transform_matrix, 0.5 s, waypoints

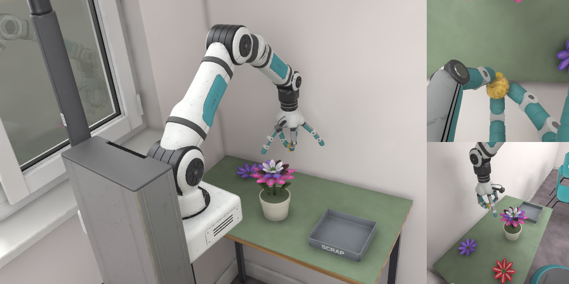R 676 88 202, 0 0 -100, 69 72 0, 20, tips 0 -18 146, 105 -34 135, 11 14 147, -11 14 147, -105 -34 135. Base. Camera -497 -713 1017, 61 63 -48, 66 -74 -12
matrix: -0.725 0.689 -0.004 0.676 0.689 0.725 0.002 0.088 0.004 -0.001 -1.000 0.202; gripper: 0.020; thumb: 0.000 -0.018 0.146; index: 0.105 -0.034 0.135; middle: 0.011 0.014 0.147; ring: -0.011 0.014 0.147; little: -0.105 -0.034 0.135
base: 0.000 0.000 0.000

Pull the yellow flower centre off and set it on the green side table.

matrix: -0.278 0.960 -0.002 0.705 0.960 0.278 0.000 0.092 0.000 -0.002 -1.000 0.078; gripper: 0.016; thumb: 0.000 -0.017 0.145; middle: 0.009 0.012 0.146; ring: -0.010 0.012 0.146
